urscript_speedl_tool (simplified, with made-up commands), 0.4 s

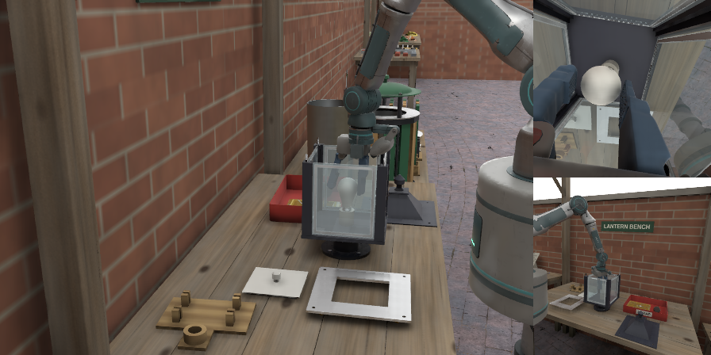R 245 500 1533, -1 100 0, 92 1 -38, 66. Base. Camera 684, 0 29 96, 100 1 0

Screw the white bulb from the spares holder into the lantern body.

speedl(in_tool([0.045, -0.022, 0.003, -0.01, -0.02, -1.70]), a=5)
rq_move(108)
set_base([0.000, 0.000, 0.000])
